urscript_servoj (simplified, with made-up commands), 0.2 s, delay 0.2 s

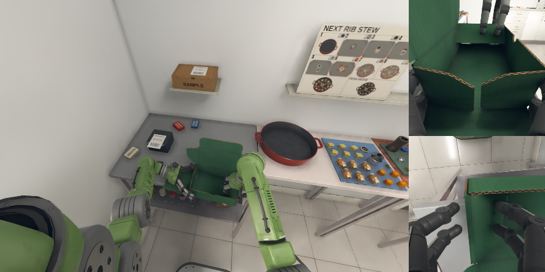R joints -18 -32 80 59 44 -123 -25, 452 -66 66, 11 7 -99, 5 100 7, 47, tips 18 -31 147, 18 31 146, -18 31 147, -18 -31 147. L joints 22 7 42 19 115 -132 21, 487 119 29, -1 -97 -26, -100 1 0, 126, tips 19 81 141, 18 -78 143, -18 -76 144, -18 80 142. Torso joints 785. Base. Camera 112 15 753, 68 12 -72, 18 -98 0
right: servoj([-0.3215, -0.5671, 1.3997, 1.0298, 0.7758, -2.1538, -0.4426])
right: rq_move(161)
right: set_thumb([0.018, -0.031, 0.147])
right: set_index([0.018, 0.031, 0.146])
right: set_middle([-0.018, 0.031, 0.147])
right: set_ring([-0.018, -0.031, 0.147])
left: servoj([0.3816, 0.1142, 0.7415, 0.3379, 2.0155, -2.3014, 0.3607])
left: rq_move(0)
left: set_thumb([0.019, 0.081, 0.141])
left: set_index([0.018, -0.078, 0.143])
left: set_middle([-0.018, -0.076, 0.144])
left: set_ring([-0.018, 0.080, 0.142])
set_torso([0.785])
set_base([0.000, 0.000, 0.0000])

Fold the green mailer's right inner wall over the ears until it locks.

right: set_thumb([0.018, -0.032, 0.146])
right: set_ring([-0.018, -0.032, 0.146])
left: servoj([0.3823, 0.0896, 0.7678, 0.3452, 2.0203, -2.3082, 0.3739])
left: set_thumb([0.019, 0.086, 0.140])
left: set_index([0.018, -0.081, 0.143])
left: set_middle([-0.018, -0.079, 0.144])
left: set_ring([-0.018, 0.083, 0.141])
set_base([0.000, 0.000, -0.0001])
